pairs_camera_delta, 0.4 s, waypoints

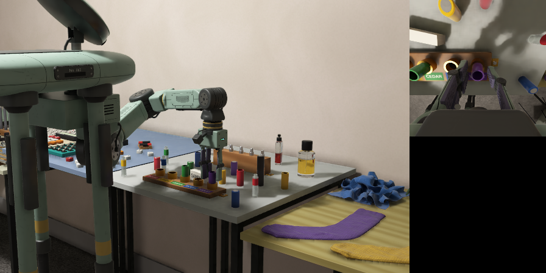R 25 121 1702, 0 98 19, 75 13 -65, 41. Base. Camera 512, 0 -98 -19

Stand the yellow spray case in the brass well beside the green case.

position x=+2 y=-18 z=-3 rotation rx=-0.1 ry=+0.0 rz=+0.0 | base forward=+0 left=+0 turn_left=+0.0
